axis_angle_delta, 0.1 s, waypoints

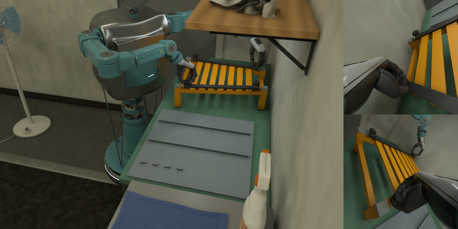R 396 103 150, 1 0 -100, 22 98 0, 20, tips 15 30 124, 23 65 125, 6 66 125. L 456 533 151, -1 1 -100, -100 1 1, 20, tips 16 -31 124, 24 -65 125, 6 -66 125. Base. Camera 1431 -701 852, -68 47 -57, 57 82 -1

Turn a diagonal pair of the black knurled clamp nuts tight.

right position: 0.2 0.1 0.1; rotation: 0.00 0.01 -1.00 34.5; gripper: 0.7; thumb: 0.3 2.7 -1.1; index: -0.2 -1.2 -0.3; middle: 0.0 -1.3 -0.5
left position: 0.2 0.0 0.1; rotation: -0.02 -0.01 -1.00 34.3; gripper: 0.5; thumb: 0.2 -2.7 -1.1; index: -0.2 1.5 -0.5; middle: 0.0 1.3 -0.5
base: 0.0 0.0 0.0
